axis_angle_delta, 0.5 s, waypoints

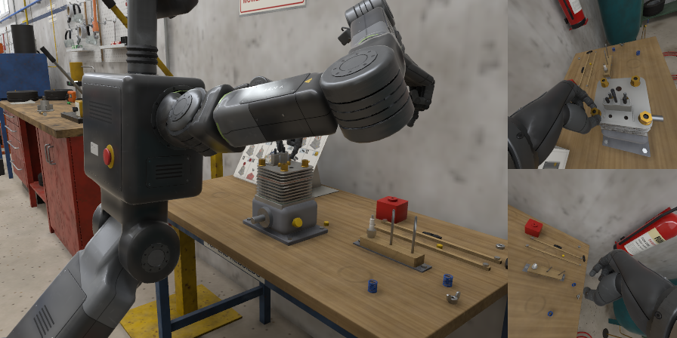R 412 -379 1113, 0 -1 -100, 97 -25 0, 14, tips 14 27 124, 15 68 125, 7 43 74, -10 40 66, -22 39 59. L 467 34 967, -22 -12 -97, -50 87 0, 3, tips 16 -34 124, 17 -60 125, 7 -44 67, -10 -40 60, -21 -39 54. Base. Camera -352 -892 1233, 58 78 -24, 80 -60 -1

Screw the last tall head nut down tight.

right position: 0.1 0.0 0.0; thumb: -0.1 -0.1 0.1; index: 0.0 0.0 0.0; middle: 0.0 0.1 0.0; ring: 0.0 0.0 0.0; little: 0.0 0.0 -0.1
left position: 0.1 -0.1 0.0; rotation: -0.01 0.01 -1.00 45.1; gripper: 0.0; thumb: -0.2 -0.8 -0.2; index: 0.0 1.0 -0.3; middle: 0.0 -0.1 -0.4; ring: 0.0 -0.1 -0.3; little: 0.0 -0.2 -0.2
base: 0.0 0.0 0.0
